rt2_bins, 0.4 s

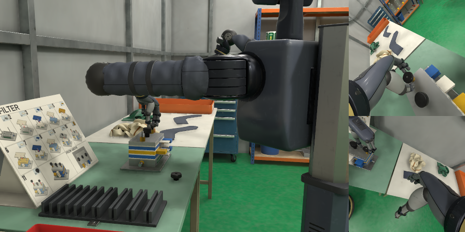R 612 -234 291, -19 2 -98, 85 51 -16, 96, tips 15 -12 123, 21 106 124, 4 106 125, -13 107 122, -28 104 102. L 602 86 141, 0 0 -100, -53 85 0, 41, tips 15 -19 125, 24 -75 126, 6 -74 126, -10 -40 66, -22 -39 59. Base. Camera -500 791 398, 79 -59 -17, -59 -80 1

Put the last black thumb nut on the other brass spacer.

0 128 128 128 128 128 128 0 128 128 128 128 128 128 128 128 128 128 128 128 128 128 128 88 138 145 128 128 96 88 128 134 128 128 122 128 128 122 128 128 128 128 128 128 128 128 128 128
